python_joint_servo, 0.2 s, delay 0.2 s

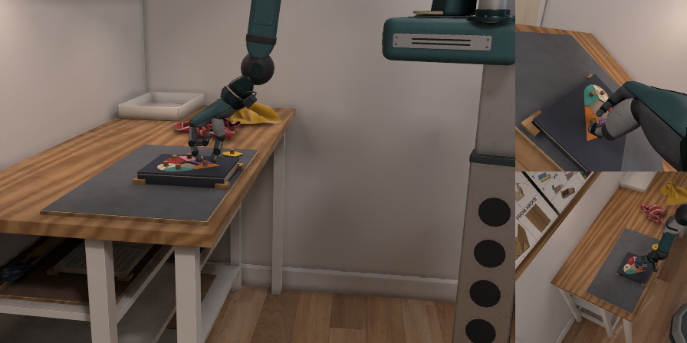R joints -22 62 111 -31 1, 533 206 862, 2 1 -100, 93 36 2, 9, tips 15 30 125, 15 64 126, 7 43 72. Torso joints 803. Camera -166 1413 1207, 41 -87 -26, -90 -43 1
arm.servo_j([-0.381, 1.076, 1.943, -0.548, 0.010])
arm.gripper.move(0.009)
arm.move_thumb(0.015, 0.030, 0.125)
arm.move_index(0.015, 0.064, 0.126)
arm.move_middle(0.007, 0.043, 0.072)
torso.move(0.803)

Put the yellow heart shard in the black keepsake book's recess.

arm.servo_j([-0.260, 1.022, 1.995, -0.539, 0.005])
arm.gripper.move(0.008)
arm.move_thumb(0.015, 0.029, 0.125)
arm.move_middle(0.006, 0.043, 0.074)
